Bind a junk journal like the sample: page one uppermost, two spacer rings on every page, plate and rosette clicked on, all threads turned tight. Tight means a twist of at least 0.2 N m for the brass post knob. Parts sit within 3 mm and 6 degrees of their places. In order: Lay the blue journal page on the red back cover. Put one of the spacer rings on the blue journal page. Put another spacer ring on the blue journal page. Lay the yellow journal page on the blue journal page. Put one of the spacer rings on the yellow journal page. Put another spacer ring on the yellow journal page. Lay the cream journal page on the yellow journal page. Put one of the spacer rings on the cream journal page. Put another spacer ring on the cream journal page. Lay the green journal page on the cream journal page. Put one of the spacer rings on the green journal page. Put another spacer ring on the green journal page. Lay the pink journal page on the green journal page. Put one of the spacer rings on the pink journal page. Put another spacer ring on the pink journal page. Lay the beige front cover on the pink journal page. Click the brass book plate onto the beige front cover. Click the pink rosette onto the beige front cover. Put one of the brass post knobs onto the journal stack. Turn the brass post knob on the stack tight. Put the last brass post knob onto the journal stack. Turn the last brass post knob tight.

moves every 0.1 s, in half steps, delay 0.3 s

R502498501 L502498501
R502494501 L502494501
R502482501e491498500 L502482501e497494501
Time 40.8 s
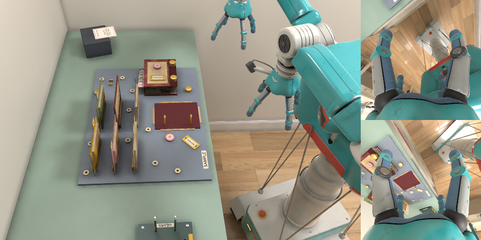C549 R549654480501600500532500405126t500427623i572500623m500572623r428500623e583621540 L567657402500600500467500595126t500573623i573500623m500427623r427500623e597618337

R504468500e486490502 L502468501e497482501
R504458502e488478501 L502456501e499470502
R504448502e489472500 L504448502499500502500e500466504
R503448499e490468498 L504448502e501464503
R501452498e492466499 L502452501e503462503
R500456500e496466500 L500454500e501464503
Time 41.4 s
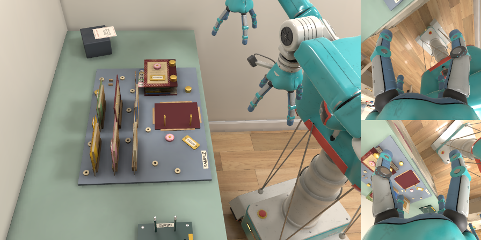C549 R549648481500600500532500405126t500427623i572500623m500572623r428500623e580619540 L567651402500600500467500595126t500573623i573500623m500427623r427500623e597614338

R502456501e496468500 L502456501e502464501
R502456501e496468500 L502456501e502464501
R500458500e496468500 L501458498e502464501
R500460500e496470500 L500460500e502466501
R502464501e496472500 L502464501e500468500
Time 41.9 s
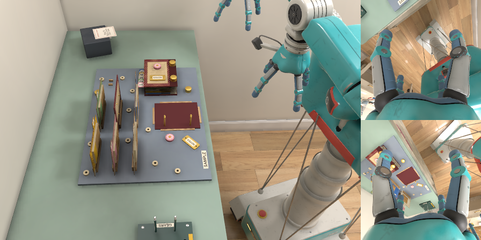C549 R549635481500600500532500405126t500427623i572500623m500572623r428500623e578610540 L568638402499600500467500595126t500573623i573500623m500427623r427500623e597604338

R502462501e495472502 L502462501e500468500
R502458501e492472499 L502458501e499464502
R501458498498500499500e490474498 L500458500501500498500e499464502
R501466498e489476500 L500466500e498468499
R500478500e490486502 L502478501e497478497
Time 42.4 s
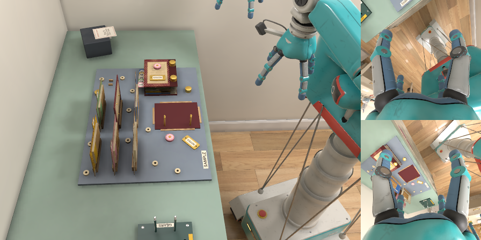C549 R549625481500600501531500405126t500427623i572500623m500572623r428500623e577601540 L567628402499600500467500595126t500573623i573500623m500427623r427500623e597595339

Re491500500 L502490501e496492498
hold
hold
hold
hold
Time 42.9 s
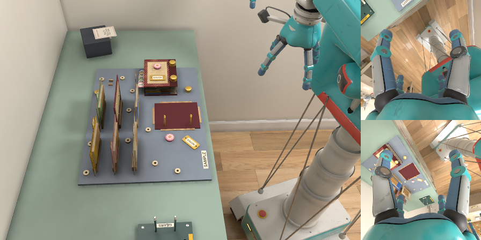C549 R549618480500600500531500405126t500427623i572500623m500572623r428500623e574597540 L567621402500600500467500595126t500573623i573500623m500427623r427500623e597588339

B501500502
B506500511
B514500527
L497498497 B522501544
B528502557
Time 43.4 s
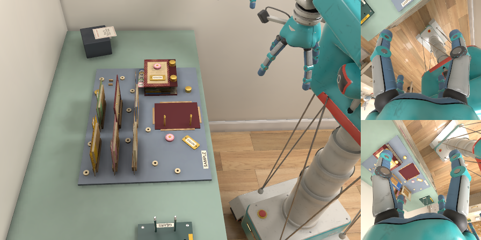C549 R549618480500600500531500405126t500427623i572500623m500572623r428500623e574597539 L567621402500600500467500595126t500573623i573500623m500427623r427500623e597588339

R497498497 B533503565
R499498497 L501498498 B536504567
B536506561
B533507552
B528509536
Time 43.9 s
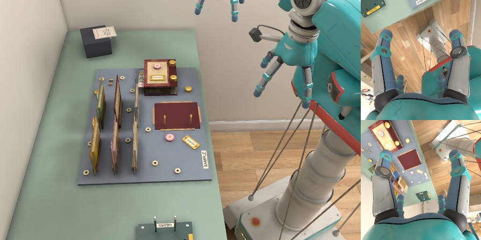C549 R528618458500600500547500412126t500427623i572500623m500572623r428500623e543597520 L560621384500600500452500588126t500573623i573500623m500427623r427500623e600588326

R504496506 L502496505 B522511518
B514513502
R505496509 L503496508
hold
R504496506
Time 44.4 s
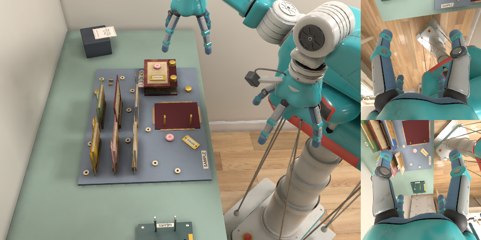C549 R506619422501600500567500426126t500427623i572500623m500572623r428500623e506597486 L555621357500600500432500574126t500573623i573500623m500427623r427500623e608588312

hold
hold
hold
hold
L504496502
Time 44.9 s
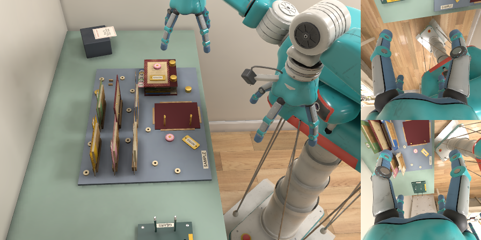C549 R507618424500600500565500424126t500427623i572500623m500572623r428500623e507597488 L553621359500600500434500575126t500573623i573500623m500427623r427500623e605588311

hold
hold
R501492503t500506500i494500500m500494500r506500500 B500500500
R502486501t500512500i488500500m500488500r512500500
R504488502t500511500i489500500m500489500r511500500
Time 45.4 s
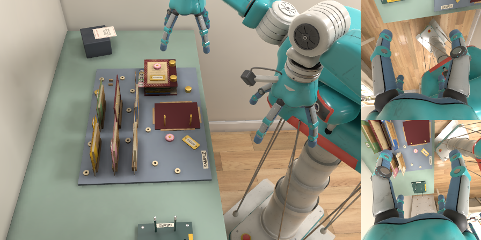C549 R506618424500600500565500424126t500427623i572500623m500572623r428500623e507597488 L553621358500600500434500575126t500573623i573500623m500427623r427500623e605588311

Rt500509499i490500499m500490499r510500499
Rt500506500i490500500m500490500r510500500
Rt500505500i489500500m500489500r511500500
Rt500505500i488500500m500488500r512500500
Rt500506500i489500500m500489500r511500500
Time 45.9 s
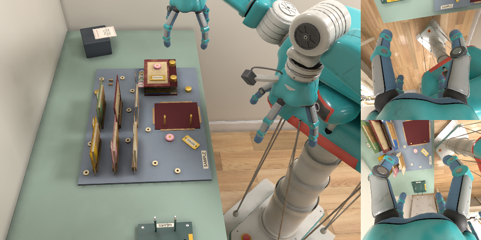C549 R507617424500600500565500424106t500440623i560500624m500560624r440500624e507597488 L553621359500600500434500575126t500573623i573500623m500427623r427500623e605588311

R502496501t500508500i489500500m500489500r511500500
Rt500508500i488500500m500488500r512500500
Rt500509500i488500500m500488500r512500500
Rt500508500i488500500m500488500r512500500
Rt500511500i494500500m500494500r506500500
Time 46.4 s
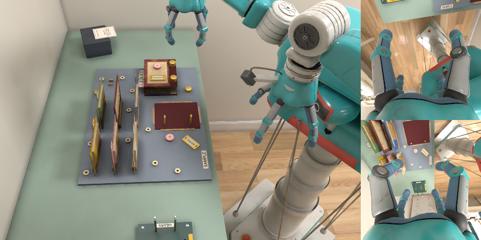C549 R506617424500600500565500424082t500449623i544500623m500544623r456500623e507597488 L553621359500600500434500575126t500573623i573500623m500427623r427500623e605588311

Rt500512500i495500500m500495500r505500500
Ri498500500m500498500r502500500
R500498500t500507498i486500496m500486496r514500496
R496502498500504500500t500503500i499500500m500499500r501500500
R492506499500508500500t500507498i491500497m500491497r509500497
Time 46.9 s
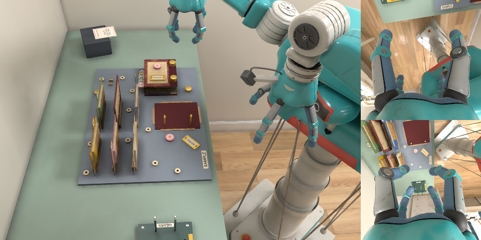C549 R507617424500600500565500424053t500464623i531500623m500531623r469500623e507597488 L553621359500600500434500575126t500573623i573500623m500427623r427500623e605588311

R486512496498512499500t500501500i505500501m500505501r495500501e494514499
R480518496498518499500t500500501e490520498
R474526495498522499500t500498501e490524498
R472530494498524499500e491526500
R467536494498528499500e489532500
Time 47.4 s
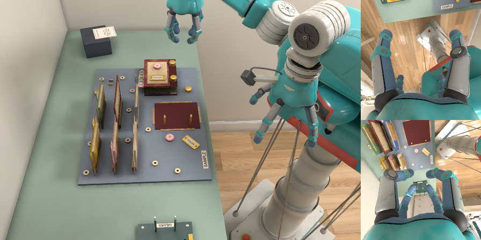C549 R505618423501600500561499421036t500473622i523500622m500523622r477500622e507598488 L553621359500600500434500575126t500573623i573500623m500427623r427500623e605588311

R464540497498534499500e488536501
R461546500499536497500e489540504
R457550503499538497500e492542508
R457556507498542499500e495546511
R458558512498544499500e498546514
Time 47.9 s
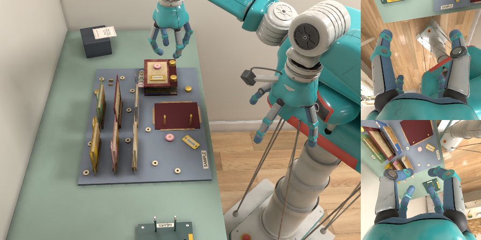C549 R496628422501600498539497408043t500471623i528500623m500528623r472500623e504606487 L553621359500600500434500575126t500573623i573500623m500427623r427500623e605588311

R457560518499544497500e500546515
R459562524501546498500e503546519
R461564529501546498500e505548519
R463562534501546498500e507548523
R466560537503544499500e512544523 Le500500500
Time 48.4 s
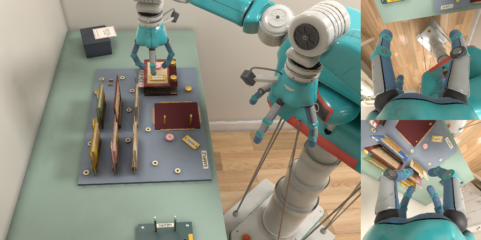C549 R484643424502600496502496400043t500471623i528500623m500528623r472500623e503618490 L553621359500600500434500575126t500573623i573500623m500427623r427500623e605588311

R471556542504542500500e514538524
R475552542504538500500e513534521
R478546540504536502500e515532522
R482540540504532502500e513524519
R487534536504526502500e513516519
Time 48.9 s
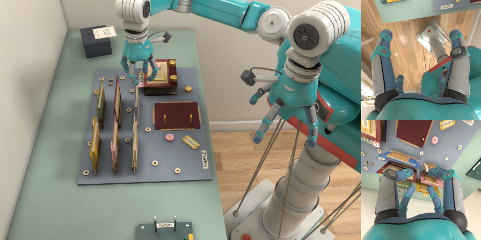C549 R474662434502600497457498410043t500471623i528500623m500528623r472500623e506632497 L553621359500600500434500575126t500573623i573500623m500427623r427500623e605588311

R489526530504522502500e512518516
R493518525502516501500
R497512516502510501500
R499504508
R501500503500502500500
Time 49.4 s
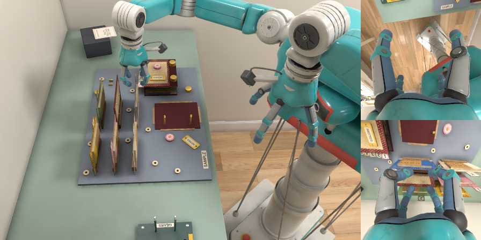C549 R469671442500600499437499422043t500471623i528500623m500528623r472500623e509636501 L553621359500600500434500575126t500573623i573500623m500427623r427500623e605588311

hold
hold
R499520502502498501500e504494506
R498548504e504496506
R498570504e508518508
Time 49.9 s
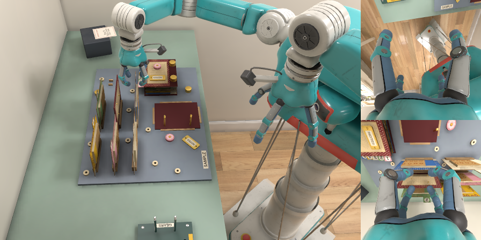C549 R469673445500600500433500426043t500471623i528500623m500528623r472500623e510637502 L553621359500600500434500575126t500573623i573500623m500427623r427500623e605588311

R498580504
R499570502
R502552501
R502526501
hold
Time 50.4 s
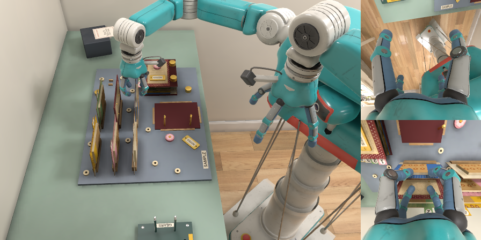C549 R468687445500600500434500425044t500471623i528500623m500528623r472500623e511640503 L553621359500600500434500575126t500573623i573500623m500427623r427500623e605588311

R502498501
hold
Rt500504500i497500500m500497500r503500500
Rt500505500i496500500m500496500r504500500
hold
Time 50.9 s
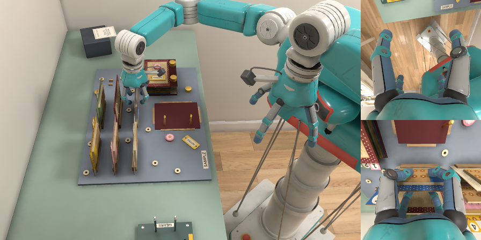C549 R468694445500600500434500425044t500471623i528500623m500528623r472500623e511643503 L553621359500600500434500575126t500573623i573500623m500427623r427500623e605588311

Rt500505500i496500500m500496500r504500500
Rt500505500i496500500m500496500r504500500
Ri496500500m500496500r504500500
Rt500505500i496500500m500496500r504500500
Rt500505500i496500500m500496500r504500500
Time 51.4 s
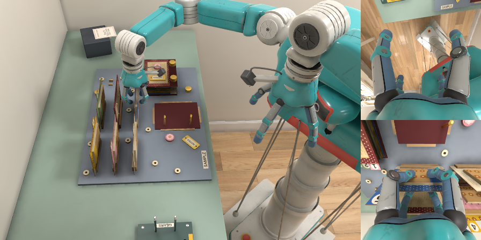C549 R468694445500600500434500425034t500476623i524500623m500524623r476500623e511643503 L553621359500600500434500575126t500573623i573500623m500427623r427500623e605588311

Ri496500500m500496500r504500500
Rt500505500i496500500m500496500r504500500
Rt500505500i496500500m500496500r504500500
Rt500505500i496500500m500496500r504500500
Rt500505500i495500500m500495500r505500500
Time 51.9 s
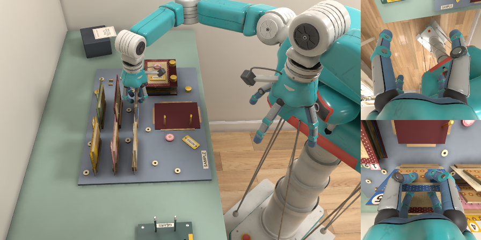C549 R468694445500600500434500425021t500484623i519500623m500519623r481500623e511643503 L553621359500600500434500575126t500573623i573500623m500427623r427500623e605588311

Rt500499500i495500500m500499500r499500500
Ri495500500r499500499
Rt500499499i497500500m500501499r499500499
Rt500506498i496500498m500493498r507500498
Rt500510496i491500494m500488495r512500495
